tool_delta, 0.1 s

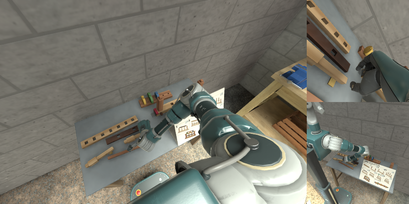R -52 791 317, 23 93 29, -46 -16 87, 20, tips 15 22 124, 15 71 126, 7 44 74, -10 41 66, -21 39 59. Base. Head -27 56. Camera 867, 0 83 56, 100 0 0

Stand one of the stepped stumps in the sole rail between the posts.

R507495522500499501499t500500500i500499500m500500500l500500500 B500500500
